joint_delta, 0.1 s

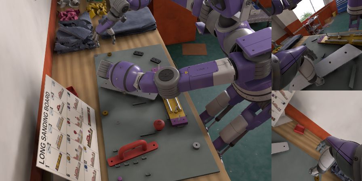R joints 125 71 -95 100 72 -59 34, 571 -351 162, 0 -1 -100, 100 0 0, 66, tips 15 6 124, 21 87 125, 4 88 125, -13 88 122. L joints 106 -3 -86 43 118 -82 -84, 501 -115 47, -9 0 -100, 59 80 -6, 74, tips 15 -4 124, 21 -93 126, 4 -94 125, -12 -95 122. Torso joints 397. Base. Camera 587 812 915, -9 -71 -70, -98 19 -7

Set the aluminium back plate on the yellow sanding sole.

R500500500500500500500499t500501500i501500501r500500500 L489496499491493505491496t500499500i500504500m500505500r500504500 B500500500
